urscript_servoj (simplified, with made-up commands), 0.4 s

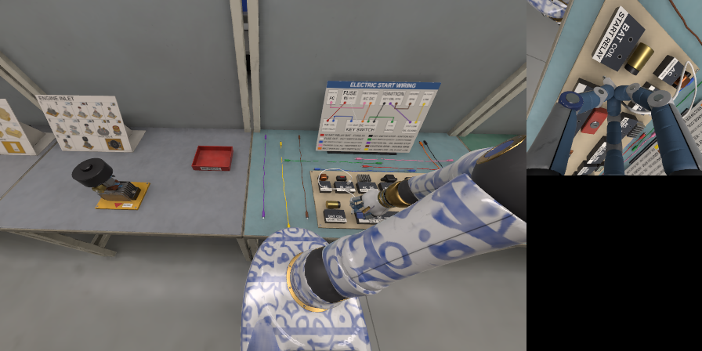R joints 76 18 25 135 18 27 -71, 308 -223 121, 24 13 -96, 97 2 24, 1, tips 0 -9 147, 7 4 143, -7 4 144. Torso joints 576. Base. Head 0 55. Camera 12 151 770, 57 0 -82, 0 -100 0
servoj([1.3317, 0.3138, 0.4332, 2.3550, 0.3120, 0.4788, -1.2323])
rq_move(253)
set_thumb([0.000, -0.009, 0.147])
set_index([0.007, 0.004, 0.143])
set_middle([-0.007, 0.004, 0.144])
set_torso([0.576])
set_base([0.000, 0.000, 0.0000])
set_head([-0.0002, 0.9603])

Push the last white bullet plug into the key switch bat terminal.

servoj([1.7809, 0.4905, 0.6320, 2.2496, 0.5505, 0.4384, -1.8505])
rq_move(255)
set_thumb([0.000, -0.007, 0.146])
set_index([-0.003, 0.001, 0.137])
set_middle([0.004, 0.001, 0.137])
set_base([0.000, 0.000, -0.0001])
